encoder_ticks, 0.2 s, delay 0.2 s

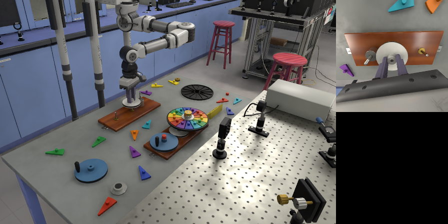R joints -3 89 97 119 -85 -85 -116, 474 -352 80, 0 0 -100, 0 -100 0, 23. Torso joints 634. Base. Camera 1122 -1282 693, -37 77 -52, 89 45 2
2012,3055,3153,3403,1079,1086,727,23,634,0,0,2048

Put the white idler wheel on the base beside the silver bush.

2013,3041,3170,3399,1099,1095,727,18,634,0,0,2048
